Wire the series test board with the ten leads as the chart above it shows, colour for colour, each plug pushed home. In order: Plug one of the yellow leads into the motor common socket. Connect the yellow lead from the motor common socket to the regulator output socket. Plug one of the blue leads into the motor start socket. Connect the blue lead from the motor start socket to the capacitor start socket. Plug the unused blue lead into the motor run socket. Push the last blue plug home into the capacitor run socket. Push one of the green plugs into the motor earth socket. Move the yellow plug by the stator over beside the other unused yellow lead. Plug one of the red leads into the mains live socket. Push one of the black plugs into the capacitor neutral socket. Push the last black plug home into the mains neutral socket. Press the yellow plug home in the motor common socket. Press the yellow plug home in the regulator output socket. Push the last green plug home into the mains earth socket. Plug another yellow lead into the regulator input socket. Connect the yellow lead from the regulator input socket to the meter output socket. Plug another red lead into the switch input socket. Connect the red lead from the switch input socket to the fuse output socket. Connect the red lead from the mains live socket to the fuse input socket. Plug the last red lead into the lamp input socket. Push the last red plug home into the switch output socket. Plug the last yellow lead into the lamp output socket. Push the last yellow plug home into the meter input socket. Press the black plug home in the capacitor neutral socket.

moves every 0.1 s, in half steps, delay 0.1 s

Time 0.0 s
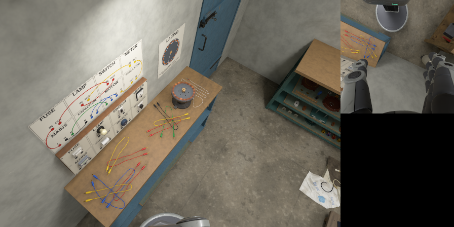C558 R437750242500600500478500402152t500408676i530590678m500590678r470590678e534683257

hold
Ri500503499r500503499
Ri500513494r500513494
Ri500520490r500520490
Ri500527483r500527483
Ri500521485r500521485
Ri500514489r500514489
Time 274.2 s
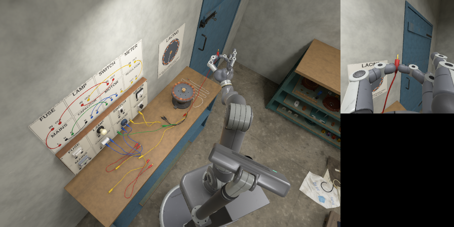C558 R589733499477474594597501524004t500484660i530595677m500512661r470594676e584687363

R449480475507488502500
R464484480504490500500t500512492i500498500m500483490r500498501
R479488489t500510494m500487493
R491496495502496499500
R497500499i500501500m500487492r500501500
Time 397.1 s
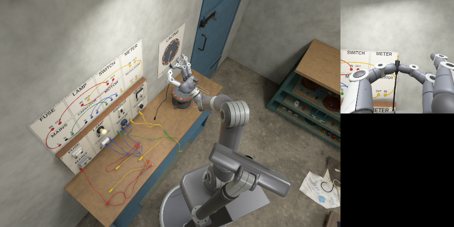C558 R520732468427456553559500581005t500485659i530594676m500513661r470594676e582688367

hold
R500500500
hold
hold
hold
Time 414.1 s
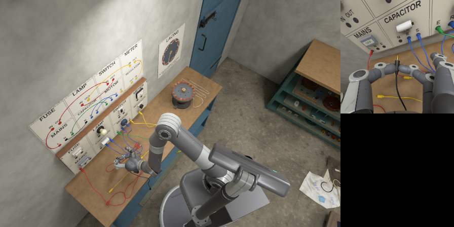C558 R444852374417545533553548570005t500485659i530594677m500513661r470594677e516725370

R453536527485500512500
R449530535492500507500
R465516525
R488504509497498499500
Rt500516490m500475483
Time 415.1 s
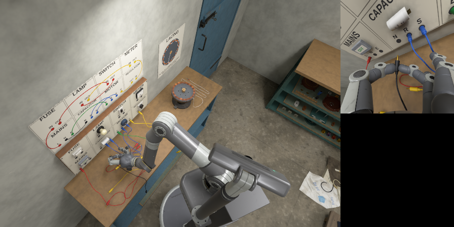C558 R432861381413541528549561562005t500485659i530592677m500513662r470591678e514737379

R457512532e488516498
R457510532t500510494i500502500m500483490r500502500e494512500
R468506528t500512493m500481488r500501500e496510501
R479502517
R488502509t500509495i500498501m500485492r500498500
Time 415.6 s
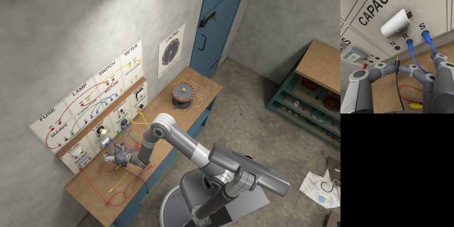C558 R423863388413540528548562562005t500485659i530595676m500513662r470595677e512741379

R495502504t500510494i500498500m500483490r500499500
Rt500509494m500485491
Rt500511493m500482489
Rt500513492i500501500m500479487r500501500
Rt500514491m500477485
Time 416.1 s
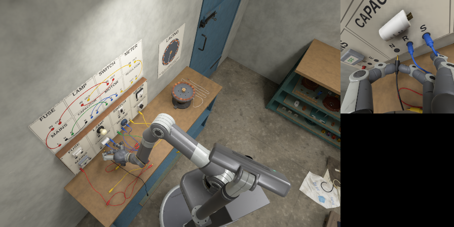C558 R421864389413540528548561562005t500485659i530594676m500513662r470593677e511742379

hold
Rt500511493i500496502m500482489r500497501
Rt500509495i500497501m500485492r500498501
Rt500509494i500498500m500484490r500499500
Rt500511493i500501500m500482489r500501499
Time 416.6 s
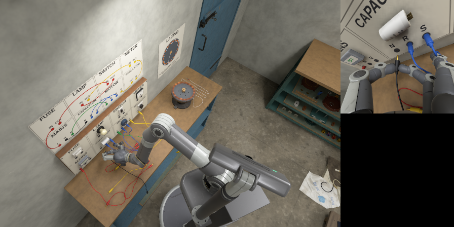C558 R421864389413540528548561562005t500485659i530593677m500513662r470593677e511742379

Rt500512493m500480488
Rt500513492i500501500m500478486r500502499
Rt500510494i500497501m500483490r500499501
Rt500509494i500498500m500485491r500499501
Rr500499500
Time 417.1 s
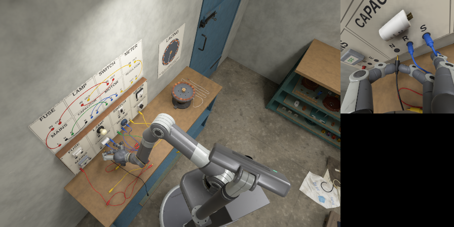C558 R421864389413540528548561562005t500485659i530594677m500513662r470594676e511742379

Rt500510494i500501500m500483490r500501499
Rt500512493i500501500m500480488
Rt500509494m500485491r500501500
hold
hold
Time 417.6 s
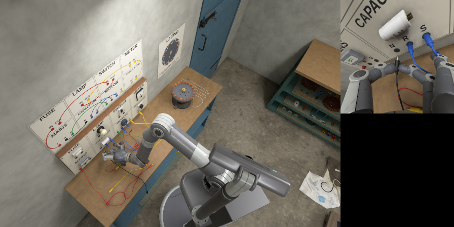C558 R421864389413540528548561562005t500485659i530594676m500513662r470594676e511742379

Rt500509495
hold
hold
hold
hold
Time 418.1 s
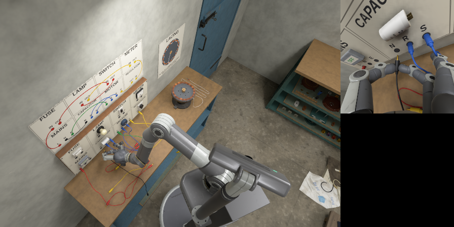C558 R421864389413540528548561562005t500485659i530594676m500513662r470594677e511742379

hold
hold
hold
hold
hold
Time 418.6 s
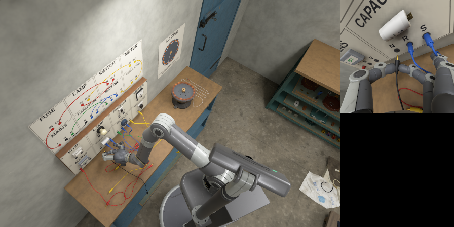C558 R421864389413540528548561562005t500485659i530594676m500513662r470594677e511742379

hold
hold
R496500501
R493498503499502498500
R488498503497502497500
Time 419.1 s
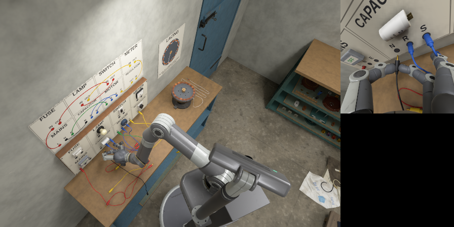C558 R421864389413540528548561562005t500485659i530594676m500513662r470594677e511742379

R488498503497504497500t500510494m500483490r500501500
R489500504t500512493m500480488
R488498503499502498500t500513492m500478486
R491498504t500515491m500476484
R491500506t500516489m500474482
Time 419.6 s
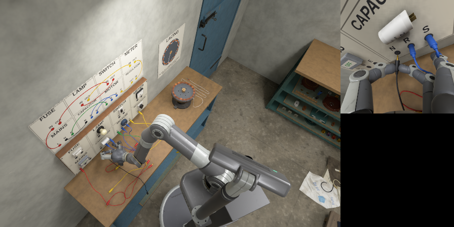C558 R418863390415543530552562559005t500485659i530595676m500513662r470595677e511741377

R490500508t500517489m500473481
R490500508
hold
R497500503
hold
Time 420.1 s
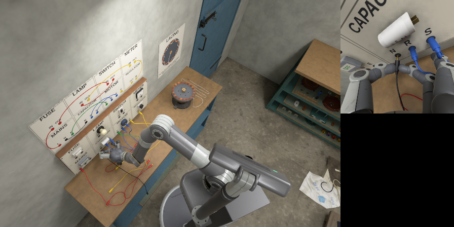C558 R416863391415543530552561559005t500485659i530595676m500513662r470595677e510741377

R497500503
hold
hold
R498500501503500503500
R499498503505504507500
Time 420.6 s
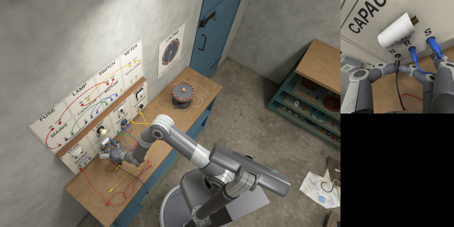C558 R416863391415543530552561559005t500485659i530595676m500513662r470595677e510742377

R499498503504502505500
hold
R501498502504502505500
R501496502508506510500
R501498502507504508500
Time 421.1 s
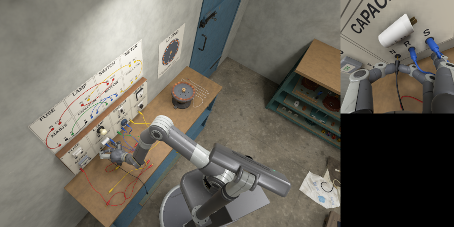C558 R417863392414538534551562560004t500485659i530595676m500513662r470595677e509744377

R501498502504502505500
R501496504507506508500e488518492
R501494504514510514500
R501496502511508511500
R501496504507504506500
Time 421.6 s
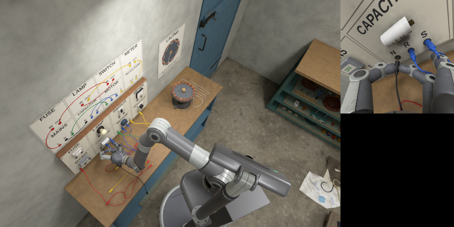C558 R417862392414528542550562561004t500485659i530595676m500513662r470595677e506750376

R502494506508506510500
R502494506513512516500
R502494506517516521500
R504492505517516521500
R503494503511510513500
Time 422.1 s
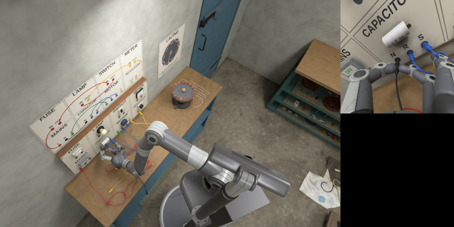C558 R418861393415513551547562563004t500485659i530595676m500513662r470595677e504759377

hold
hold
hold
R498496501503500501500
hold
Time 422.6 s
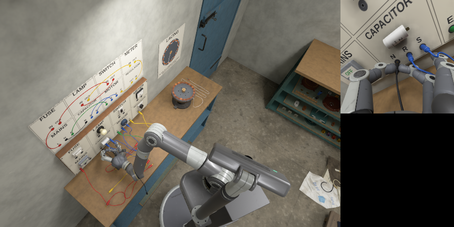C558 R418861393417506555546562563004t500485659i530595676m500513662r470595677e503764378

hold
R494496507499500498500
R488496509499498496500
R485496512499496496500
R484496513499494496500
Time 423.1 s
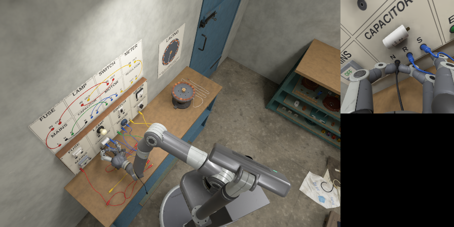C558 R418861394416508554547562563004t500485659i530595676m500513662r470595677e503763377

R482496514498496494500e499482492
R478496515498496494500e498484490
hold
R483498511
R485498510
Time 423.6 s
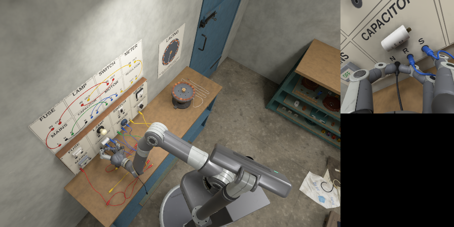C558 R416861395415512551547562563005t500486659i530596675m500513661r470595677e504760377

hold
hold
hold
hold
hold
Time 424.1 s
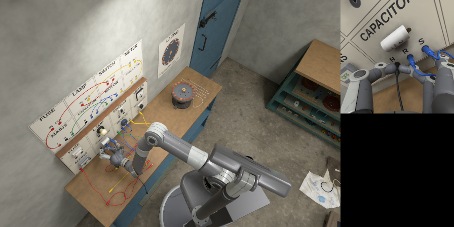C558 R416861395416513552548562562004t500486659i530597675m500513661r470595677e504760376

hold
hold
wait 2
R490498506t500517489m500472482
R495498504503496501500t500515490i500501500m500475484r500503498
R500500500t500506495i500509495m500487492r500515492
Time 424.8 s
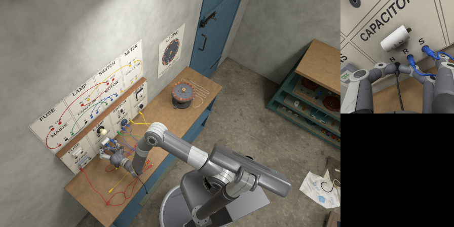C558 R415861395416513552548562562004t500486659i530598675m500513661r470595677e504760376

Rt500498498i500517490m500500497r500522487
R502500499t500495499i500523484m500504499r500521486
R510502494t500495499i500521484m500505499r500514489
R519504488499496498500t500496500i500513490r500510492
R522506485i500504496m500503500
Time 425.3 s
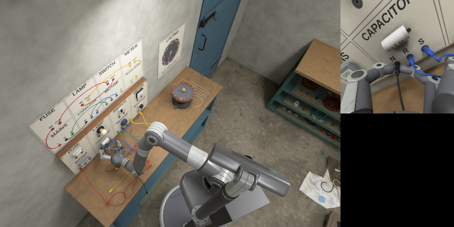C558 R417861394415512551547562564012t500482657i530624658m500517660r470620661e504760377

R521504488499498498500i500499501m500501500
R512504491t500500501i500499500m500499501
Ri500503497
Rm500499500
Ri500503497
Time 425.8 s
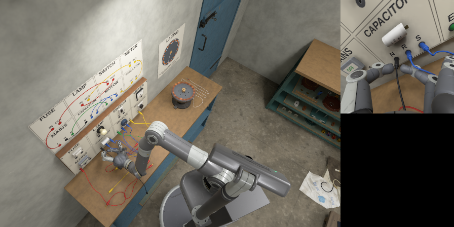C558 R420862392414513550546561564014t500480658i530622660m500517660r470625657e505759378

R502500499t500504500m500495500
Rt500505500m500495500
Rt500505500m500495500
Rt500504500m500495500
Rt500504500m500495500
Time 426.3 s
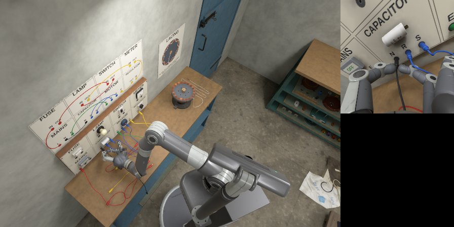C558 R420862392414513550546561564004t500485658i530620661m500512660r470625657e505759378

Rt500504500m500495500
Rt500501500m500495500
Rt500505496i500503498m500490494r500498502
R497498503t500512492i500499501m500481487r500495505
R492498507t500517488i500495504m500474481r500491507
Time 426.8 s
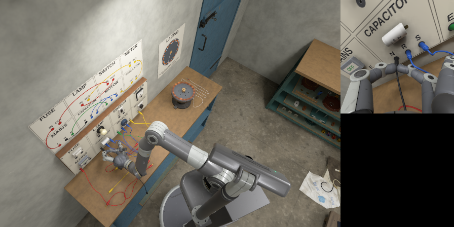C558 R420862392414513550546562564000t500486659i530621660m500509661r470624658e505759378

R487500511t500517489i500492506r500491507
R481500516500500500500i500492506r500492506
R476498520i500492506m500474482r500492505
Ri500492505r500492505
R481500516i500493504r500492505
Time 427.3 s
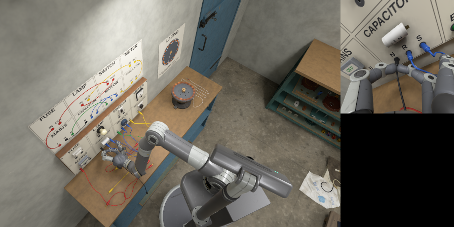C558 R419862393414514549546562564000t500487658i530611668m500510660r470610668e505759378

Rr500492505
Ri500494503r500492505
Ri500493504r500493504
hold
Ri500495503r500498501
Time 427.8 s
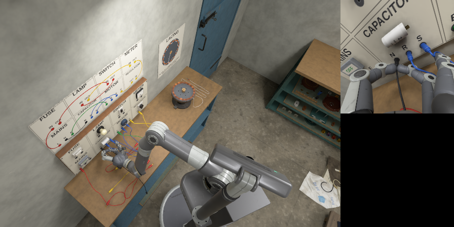C558 R419862393414514549546562564000t500487658i530601674m500510660r470599675e505759378

hold
hold
hold
R486500514t500514491i500503498m500478485r500502499
R487500511t500502497i500512493m500493493r500512493
R492500507t500488500i500520487m500512498r500516490
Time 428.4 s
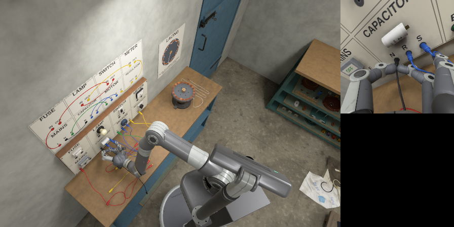C558 R419862393414514549546562564000t500486658i530599675m500510660r470599675e505759378

R498500505t500483501m500519501r500522485e498496494
R504500499t500482502i500515489m500520503r500515489
R510498492t500490501i500510492m500515502r500510491
R512498491t500496499m500505500
R516496492i500502498m500500499r500505496
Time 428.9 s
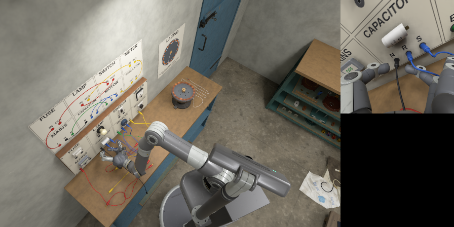C558 R420861393414513549546561564038t500469658i530623658m500530660r470621660e504759377

R526490483i500503498m500498500r500503497
R537486473
R548484464t500500501i500502498r500505496
R556486457r500505496e503490503
R565490451e501498504
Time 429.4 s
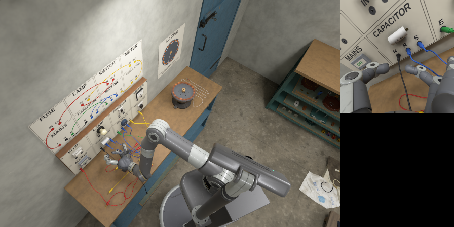C558 R430858386414514549547561564037t500469658i530625657m500529660r470621660e506756379

R569492447e505508513
R565492451502502499500e505512513
R553492455503502497500e500508504
R537494462505506490500
R519494471508510482500
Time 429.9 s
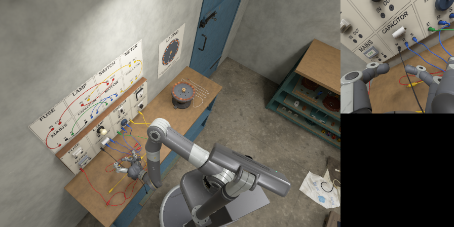C558 R447856372415516550549559564037t500469658i530625657m500529660r470625657e507756380

R504494477511512474500
R495494481514514469500
R491494482514514469500
R488494481514514469500
R490494480513516467500
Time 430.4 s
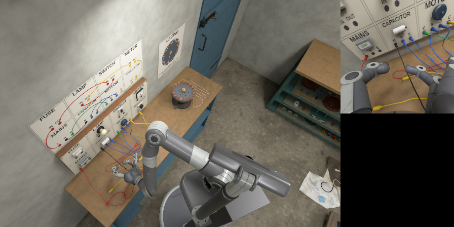C558 R447855367428530563569535563037t500469658i530625657m500529660r470625657e505748372

R491494482513516467500
R491496482511516468500
R488496485512516470500e490500474
R484500491508518471500e489508478
R481506495504522471500e489514483
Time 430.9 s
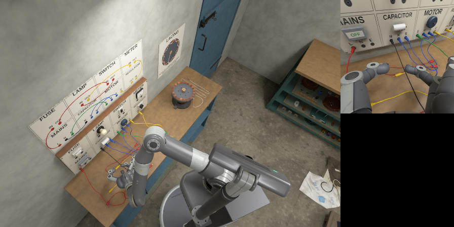C558 R444854363450540576584504554037t500469658i530625657m500529660r470625657e502745363

R477510501500524472500e487524490
R474512504499524475500
R473512508498524477500
R477512507496524480500
R484510504496516484500
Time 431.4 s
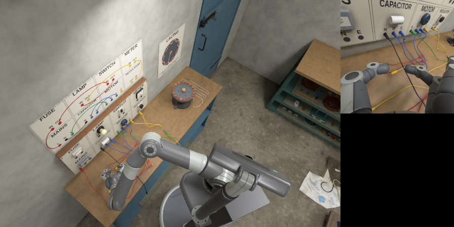C558 R438857364480549585593482533037t500469658i530625657m500529660r470625657e498751358

R490506502498510490500
hold
hold
hold
hold
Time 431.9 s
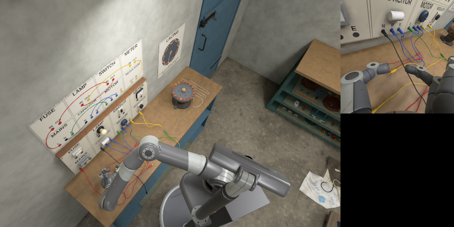C558 R437858364489551585593476527037t500469658i530625657m500529660r470625657e496756355

hold
R499498503
hold
hold
hold
R505500502498496501500
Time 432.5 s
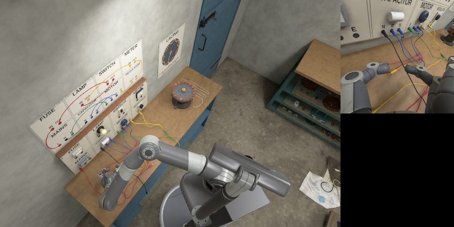C558 R437858364489551585593476527037t500469658i530625657m500529660r470625657e497755356

R512502504497490499500
R524502508496480500500
R532502509492472501500e530470559
R537500511490468502500e537472572
R540504514489466500500
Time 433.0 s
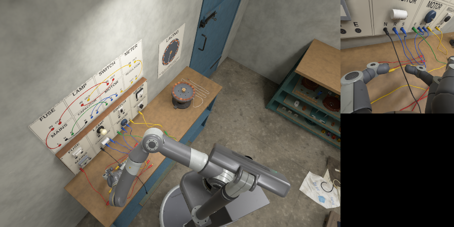C558 R442859366474555579587478544037t500469658i530625657m500529660r470625657e501751364

R539506513491464499500
R537510511491464499500
R532520511491468499500
R527532509493470498500e535512557
R519540505495476498500e525524548
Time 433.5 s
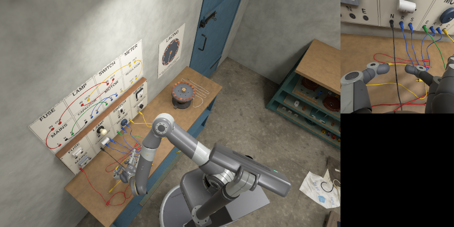C558 R451862369451561562568482571037t500469658i530625657m500529660r470625657e512745382

R515542505497482497500e513530534
R510542503499488498500
R505542502500494500500
R503542501
R502538499
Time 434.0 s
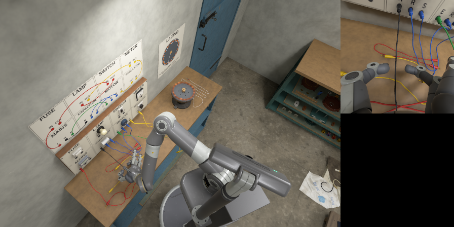C558 R454874369445563555558482579037t500469658i530625657m500529660r470625657e514753390

R502536499
R502532499
R502524499
R500514500e500516504
R500506500
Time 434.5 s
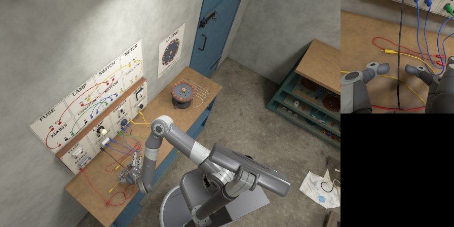C558 R454883369445563555558482579037t500469658i530625657m500529660r470625657e511761389

hold
hold
Rt500505500m500495500
hold
Rm500495500
Rt500503500m500495500
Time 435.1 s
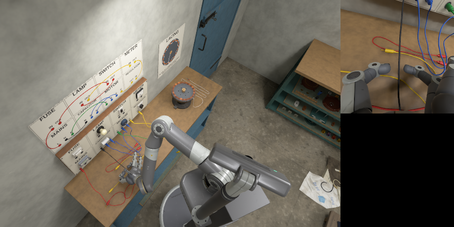C558 R454883369445563555558482579029t500473658i530625657m500525660r470625657e512762390

Rt500503500m500495500
Rt500503500m500495500
Rt500504500m500495500
Rt500504500m500495500
Rt500504500m500495500
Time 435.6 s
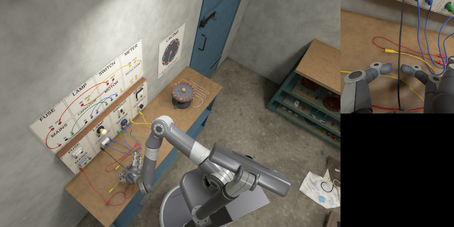C558 R454883369445563554558482579018t500477658i530625657m500517660r470625657e512762390

Rt500504499m500495500
Rt500505499m500495500
Rm500495500
Rt500504500m500495500
Rt500504500m500496500
